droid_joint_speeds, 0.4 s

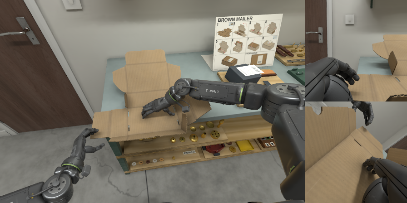R joints 75 40 -98 88 -70 45 125, 503 -88 -2, 1 2 -100, 3 100 2, 81, tips 13 -31 89, 18 110 90, 3 110 91, -11 110 88, -26 106 69. L joints 15 67 -69 132 -50 -54 148, 411 169 30, 56 -57 -60, -83 -40 -40, 49, tips 13 -8 105, 18 -70 105, 4 -70 105, -11 -71 102, -23 -72 92. Torso joints 676. Base. Head -8 49. Camera 127 -10 544, 65 -9 -75, -13 -99 0

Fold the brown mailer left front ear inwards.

[0.00, 0.00, 0.00, 0.00, 0.00, 0.00, 0.00, 0.01, 0.000, 0.000, 0.000, 0.000, 0.000, 0.000, 0.000, 0.003, 0.000, 0.000, 0.000, 0.000, 0.000, 0.000, 0.000, -0.02, -0.04, -0.01, -0.03, -0.05, -0.01, -0.02, 0.38, 0.000, 0.000, 0.000, 0.000, 0.000, 0.000, 0.000, 0.000, 0.000, 0.000, 0.000, 0.000, 0.000, 0.000, 0.000, 0.000, 0.000, 0.000, 0.000, 0.00, 0.00]
